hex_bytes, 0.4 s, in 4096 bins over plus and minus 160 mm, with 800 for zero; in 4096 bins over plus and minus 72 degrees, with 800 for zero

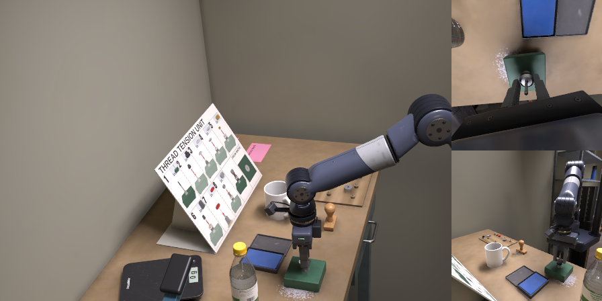R 98 1032 1232, 1 100 0, 17 0 99, 30. Camera 1103, -5 49 87, 99 10 0

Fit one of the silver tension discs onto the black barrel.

800800800800800800969
